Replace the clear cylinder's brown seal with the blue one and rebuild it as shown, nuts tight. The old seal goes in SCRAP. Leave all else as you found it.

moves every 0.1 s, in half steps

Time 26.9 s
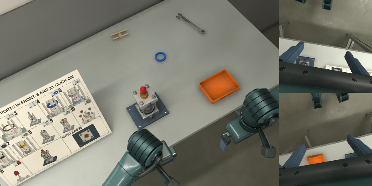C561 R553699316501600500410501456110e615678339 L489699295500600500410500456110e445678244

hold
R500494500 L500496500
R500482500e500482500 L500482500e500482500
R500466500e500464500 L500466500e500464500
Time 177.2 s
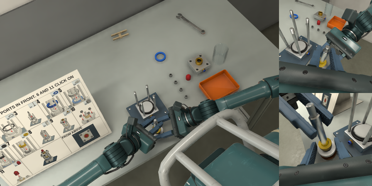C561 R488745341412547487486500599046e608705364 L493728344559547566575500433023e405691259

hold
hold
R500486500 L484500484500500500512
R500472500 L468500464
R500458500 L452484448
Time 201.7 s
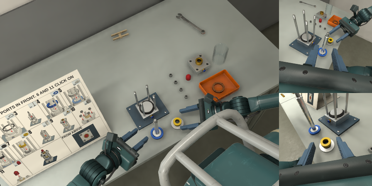C561 R514746351412547503503500600057e634699349 L479720330559547566575500434035e403679234

R487516500500500500509
R477532499
R472536498e473534513
R477526499
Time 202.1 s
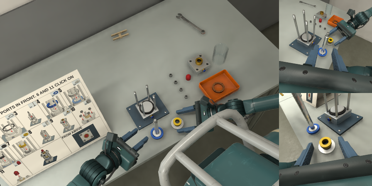C561 R510750351412547503503500600066e630704351 L479720330559547566575500434035e403679234

R485514500
hold
hold
hold
R500500500500500500460
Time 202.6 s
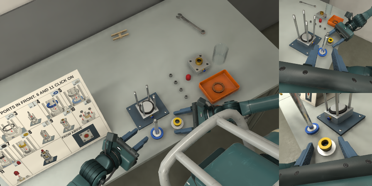C561 R508752351412547503503500600066e629706352 L479720330559547566575500434035e403679234

R500500500500500500460
R500500500500500500460
R500500500500500500460
R500500500500500500460
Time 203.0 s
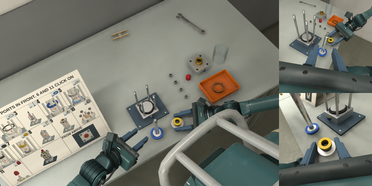C561 R508752351412547503503500600047e629706352 L479720330559547566575500434035e403679234

R500500500500500500490
R500500500500500500490
R500500500500500500490
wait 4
R500480500
R500456500
R497424497500496500500
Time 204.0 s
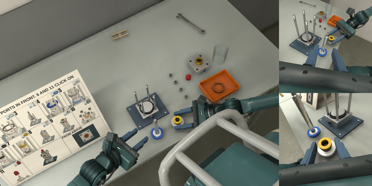C561 R508746351412547503503500600046e629704352 L479720330559547566575500434035e403679234

R492398494500490500500
R479382488500486500500
R464382480500486500500e473444534
R442394470500486500500
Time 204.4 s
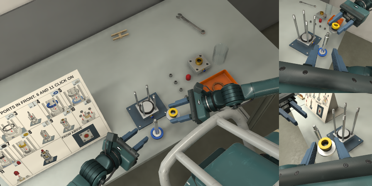C561 R503723348412547495494500600046e627692357 L479720330559547566575500434035e403679234

R426416465500486500500
R426458465498488501500
R440494471501492502500
R468508485501496502500
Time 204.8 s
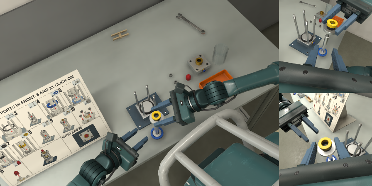C561 R489716341413547488486500599046e611691366 L479720330559547566575500434035e403679234

R490504495
hold
hold
R500504500
R499510503
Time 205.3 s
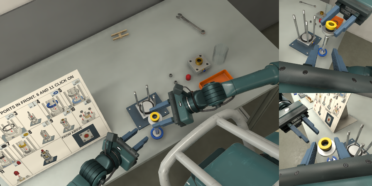C561 R488716341413547487486500599046e609692367 L479720330559547566575500434035e403679234

R499514503
R500516500
R500516500
R500514500
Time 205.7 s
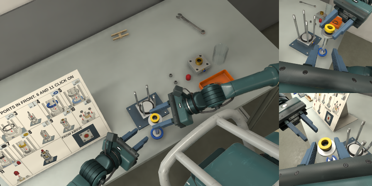C561 R488719342413547487486500599046e609694366 L479720330559547566575500434035e403679234

R500512500
R500512500
R500510500
R500512500
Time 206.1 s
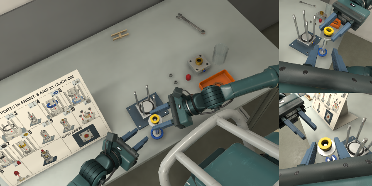C561 R488722342413547487486500599046e609695366 L479720330559547566575500434035e403679234

R500518500
R500526500
R500540500e501514497
R500556500
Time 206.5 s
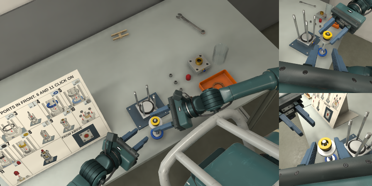C561 R488726342413547487486500599046e609698366 L479720330559547566575500434035e403679234

R500566500
R502566499
R502566499
R500562500
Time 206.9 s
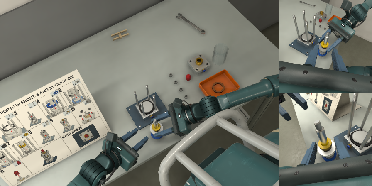C561 R488739341413547487486500599046e609706363 L479720330559547566575500434035e403679234

R501546502
R500528500
R500514500
R500510500
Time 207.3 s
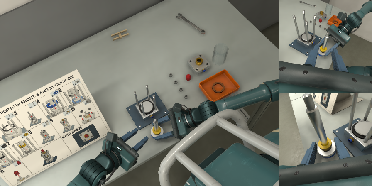C561 R488748341413547487486500599046e609710362 L479720330559547566575500434035e403679234

hold
hold
hold
R500502500500500500515
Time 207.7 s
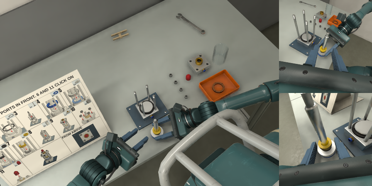C561 R488749341413547487486500599046e609710362 L479720330559547566575500434035e403679234

R500500500500500500508
hold
hold
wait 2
R522482503500500500524e521472502 L500500500500500500496
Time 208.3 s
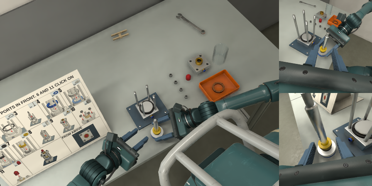C561 R488749341413547487486500599054e609710362 L479720330559547566575500434035e403679234

R546464513499502498500
R566460542501516485500
R574468573502532472500 L503504503
R581474596499542463500e550444484 L519516521
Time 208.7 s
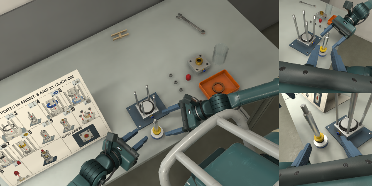C561 R500741350417555497497500600078e620700360 L479720330559547566575500434031e403679235

R584480605497544459500e538444488 L538530540
R586482611494546460500e528450489 L551536555
R586482613492546461500e517458493 L552534557
R586482611487546460500 L542522547
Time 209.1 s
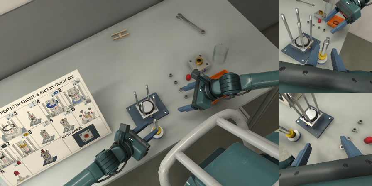C561 R518737372438576518529500596078e627689357 L489727340559547566574500433031e403686252

R588482611483546461500 L530512535
R586484607482546464500 L514506519
R586484607478546465500
R584484605475546466500
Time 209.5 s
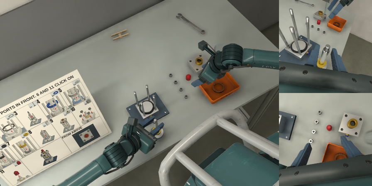C561 R536734394467592523558501581078e625685359 L493729344559547566575500433031e405690259

R583486604473546467500
R583488604471546469500e455480529
R582490598471544474500
R568496581474538479500
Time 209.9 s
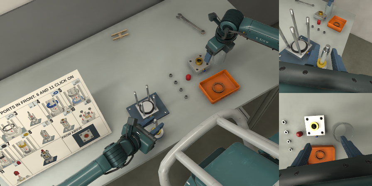C561 R551731412490599512579501562078e616681364 L493728344559547566575500433031e405690259

R549504560481528485500
R525506534489516491500
hold
hold
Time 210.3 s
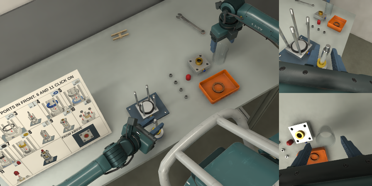C561 R560731423500600500588500547078e610681367 L493729344559547566575500433031e405690259

hold
hold
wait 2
R501502502
hold
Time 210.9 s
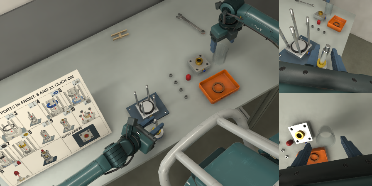C561 R560732423500600500588500547078e610681367 L493729344559547566575500433031e405690259

hold
hold
L499508496500500500490
L496520495
L496536495
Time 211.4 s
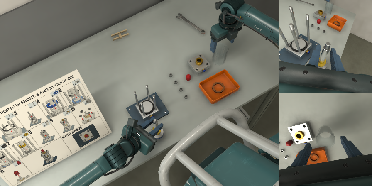C561 R560732423500600500588500547078e609681367 L493730344559547566575500433022e405691258

L497546497
L499542496
L499532498
L500524500
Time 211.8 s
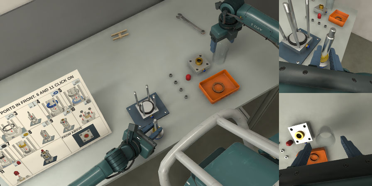C561 R560732423500600500588500547078e609681367 L492739343559547566575500433021e406697257

L501518502
L500514500
L498510501
L498506501
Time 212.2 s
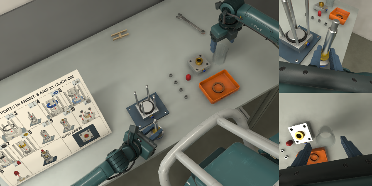C561 R560732423500600500588500547078e609681367 L492742343559547566575500433021e406699257

hold
R500500500 L500498500
L500486500e497486505
L503464501e494472508
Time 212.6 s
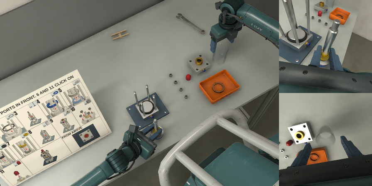C561 R560732423500600500588500547078e609681367 L492741343559547566575500433021e406699257

L503446503e495460510
L506440505
L506444505
L505466503
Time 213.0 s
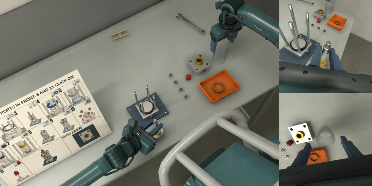C561 R560732423500600500588500547078e609681367 L493730344559547566575500433021e405691259

hold
hold
hold
L500500500500500500479
hold
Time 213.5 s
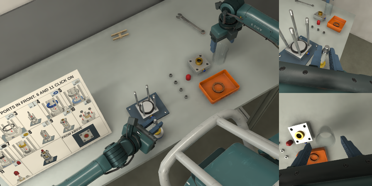C561 R560732423500600500588500547078e609681367 L493728344559547566575500433016e405690259

hold
hold
L500500500
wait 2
R499510498 L500484500
R501520496 L500466500
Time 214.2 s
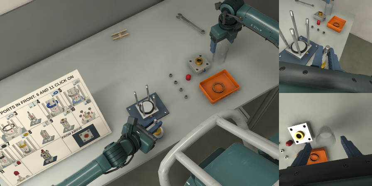C561 R559733423500600500588500547078e610681367 L493726344559547566575500433015e405689259

R501528497 L501446502
R500528500 L501436502e496454501
R500524500 L498418507e500434500
R500520500 L494400514e504426501
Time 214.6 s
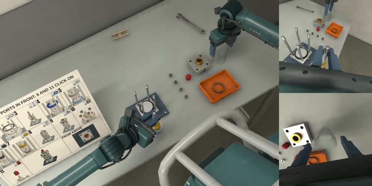C561 R560738423500600500588500547078e610683367 L493712345559547566575500433015e404679259

R500510500 L488392533e508424504
L481394552e514440517
L472406572
L469424581
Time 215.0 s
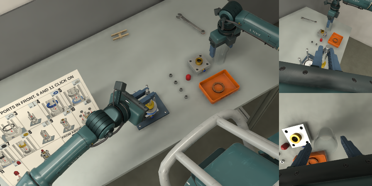C561 R560739423500600500588500547078e610684367 L488691357559548566575500433015e407667263

L469458581
L474494571
L482536543
L492566515
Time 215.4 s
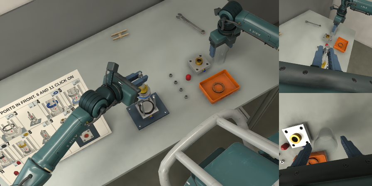C561 R560739423500600500588500547078e610684367 L484693369559547566575500433015e409670271

L497580499
L499576498
L499570498e498520501
L501562497
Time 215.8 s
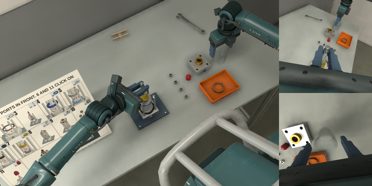C561 R560739423500600500588500547078e610684367 L484708369559547566575500434015e408676271

L501550497
L499540498
L498522501
hold
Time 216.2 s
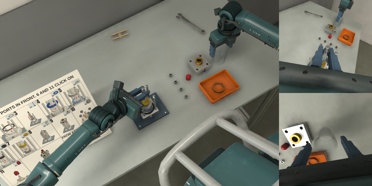C561 R560739423500600500588500547078e610684367 L484716369559547566575500434015e408679272

hold
hold
hold
hold
R499500498
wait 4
L501502497
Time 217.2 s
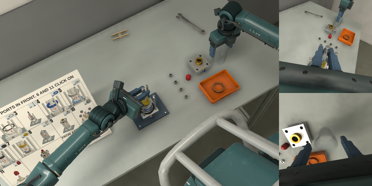C561 R560739422500600500588500547078e610684367 L484715369559547566575500434015e409679272

L501504497
L500508500
L500510500
L500512500
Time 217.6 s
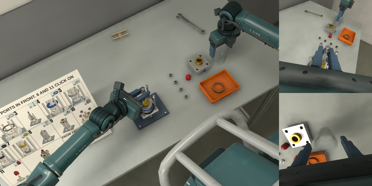C561 R560739422500600500588500547078e610684367 L484717369558547566575500434015e409680272

hold
hold
L500500500
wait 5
R500500500500500500460 L500500500500500500515
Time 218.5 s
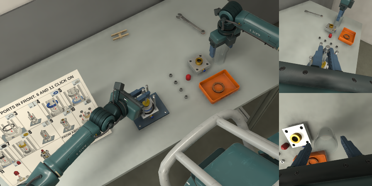C561 R560739422500600500588500547078e610684367 L484717369559547566575500434015e409680272

R500500500500500500460
R500500500500500500460
R500500500500500500460
R500500500500500500460
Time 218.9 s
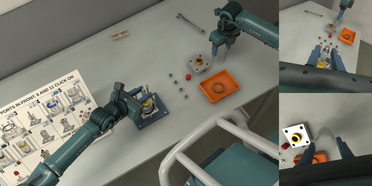C561 R560739422500600500588500547056e610684367 L484717369559547566575500434030e409680272

R500500500500500500490
R500500500500500500490
R500500500500500500490
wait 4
R500480500 L489478485
R495460497 L473456467
R472442479 L450446442
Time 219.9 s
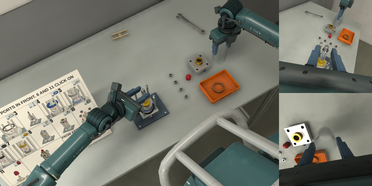C561 R559735422500600500588500547056e610683367 L481713366558547566575500434030e407679268

R445438461 L434452424
R427438448 L421460412500502500500
R418440440 L417466405
R415444437 L416472401
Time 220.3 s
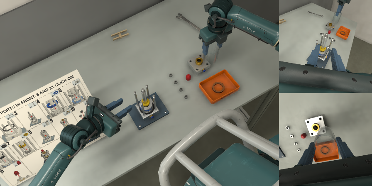C561 R546723413500600501588499547056e606679369 L466704349558547566575501434030e402681244

R413444437 L417474403
R413448437 L430478417
R413450437498500501500 L446484437
R411450438 L470492465
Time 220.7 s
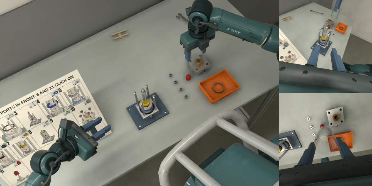C561 R530713401500600501588499547056e595674371 L452700333558547566575501434030e405682222

R413450437e432460503
R412452436e432448497
R412452436e426448492
R410452436e425458488
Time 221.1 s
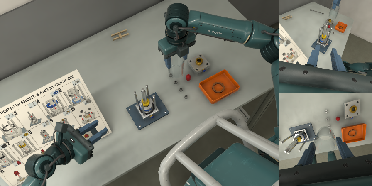C561 R509701386500600500588500547056e580665371 L450699330559547566575501433030e405682220

R410456436e421452481
R408458435e418452474 L500500500
R410460436
R421472443
